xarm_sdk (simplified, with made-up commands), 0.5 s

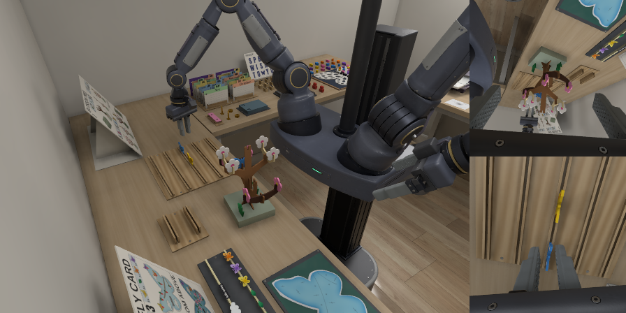R 404 -419 129, 0 1 -100, 99 17 0, 18. L 283 327 314, 18 -66 -73, 97 26 0, 110. Base. Camera 816 547 731, -45 -68 -58, -82 57 -4
right.set_servo_cartesian([404.3, -419.3, 129.0, -179.8, -0.4, 99.8])
right.set_gripper_position(138)
left.set_servo_cartesian([282.7, 327.3, 313.8, -179.8, 43.1, 105.2])
left.set_gripper_position(850)
base.move(0.0, 0.0, 0.0)

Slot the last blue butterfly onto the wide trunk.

right.set_servo_cartesian([406.6, -483.2, 70.3, -179.9, -0.1, 85.0])
left.set_servo_cartesian([282.6, 326.8, 313.8, -179.8, 43.1, 105.2])
base.move(0.0, 0.1, 0.0)
